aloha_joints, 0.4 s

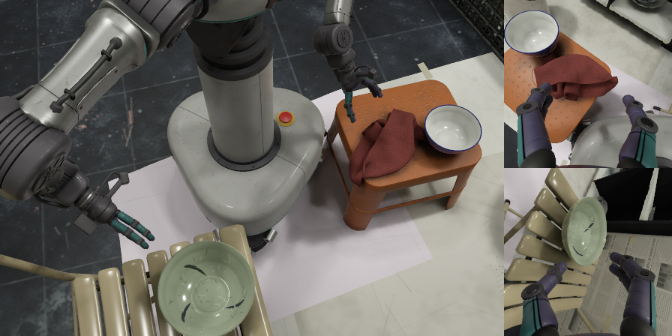R joints 149 80 -85 115 -86 79 -16, 71 -392 564, 80 0 -60, 60 0 80, 47, tips 0 -29 96, 8 29 97, -8 29 97. L joints 13 43 99 99 -24 49 -2, 242 140 402, 62 -12 -78, -20 -98 0, 78, tips 0 45 96, 8 -44 97, -8 -44 97. Torso joints 72. Camera 386 -496 1278, -28 38 -88, 85 52 -5
[0.228, 0.743, 1.735, 1.721, -0.424, 0.847, -0.033, 0.93, 0.000, 0.045, 0.096, 0.008, -0.044, 0.097, -0.008, -0.044, 0.097, 2.601, 1.399, -1.479, 2.005, -1.507, 1.387, -0.271, 0.56, 0.000, -0.029, 0.096, 0.008, 0.029, 0.097, -0.008, 0.029, 0.097, 0.072]

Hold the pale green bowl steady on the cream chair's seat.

[0.228, 0.758, 1.741, 1.750, -0.411, 0.859, -0.048, 0.94, 0.000, 0.045, 0.097, 0.008, -0.044, 0.097, -0.008, -0.044, 0.097, 2.600, 1.378, -1.488, 2.025, -1.510, 1.397, -0.269, 0.56, 0.000, -0.029, 0.095, 0.008, 0.029, 0.097, -0.008, 0.029, 0.097, 0.030]
